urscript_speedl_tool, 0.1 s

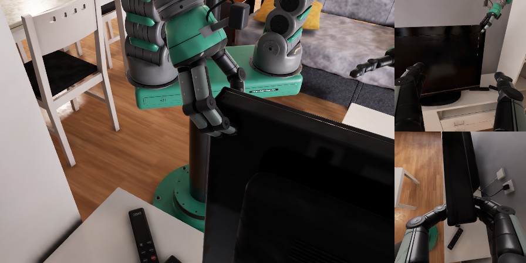R 52 282 346, 44 81 -38, -54 -10 -84, 29, tips 0 -22 144, 12 24 146, -12 24 146. L 409 364 569, -61 7 -79, -78 10 62, 126, tips 0 75 145, 12 -74 147, -12 -74 147. Camera 832, 1 67 75, 100 -2 0

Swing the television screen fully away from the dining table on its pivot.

speedl(in_tool([0.022, -0.202, -0.011, -0.28, -0.04, 0.41]), a=5) # right
rq_move(226) # right
set_thumb([0.000, 0.000, 0.000]) # right
set_index([0.000, 0.000, 0.000]) # right
set_middle([0.000, 0.000, 0.000]) # right
speedl(in_tool([0.000, 0.000, -0.001, 0.00, 0.00, 0.00]), a=5) # left
rq_move(0) # left
set_thumb([0.000, 0.000, 0.000]) # left
set_index([0.000, 0.000, 0.000]) # left
set_middle([0.000, 0.000, 0.000]) # left
